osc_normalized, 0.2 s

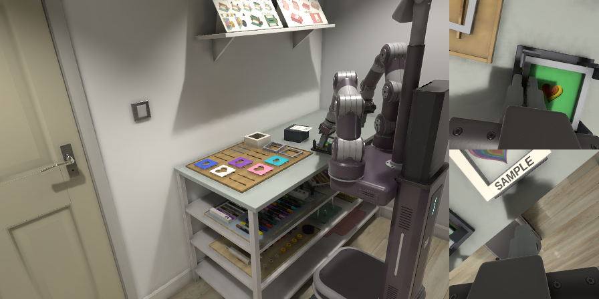R 270 -373 914, 9 -5 -99, -48 -88 -1, 0. L 372 -146 844, 33 3 -94, 7 -100 -1, 9. Base. Camera -432 1190 1445, 72 -58 -37, -65 -75 -8

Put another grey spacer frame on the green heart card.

[0.000, 0.000, 0.000, 0.000, 0.000, 0.000, 1.00, 0.000, 0.000, 0.000, 0.000, 0.000, 0.000, 0.83, 0.000, 0.000, 0.000]
